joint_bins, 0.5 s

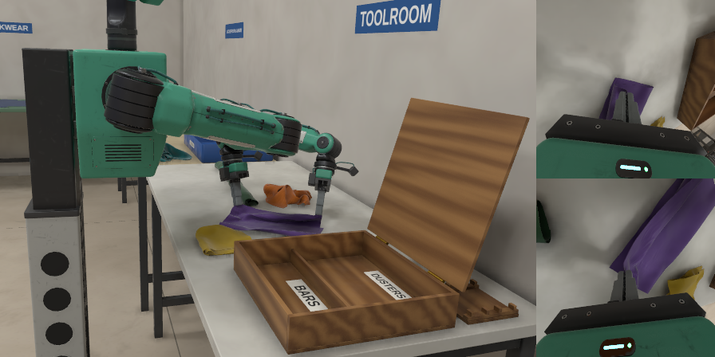R joints 76 -16 -102 83 77 -100 -94, 400 175 902, 7 -33 -94, 27 -90 33, 2. L joints 71 22 -85 75 98 -75 -155, 622 28 906, -23 -37 -90, -34 -84 43, 2. Torso joints 704. Base. Camera 42 -1367 1378, 28 93 -24, 96 -28 4

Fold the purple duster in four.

136 158 162 167 155 129 155 4 161 117 117 156 115 109 185 0 128 128 128 128
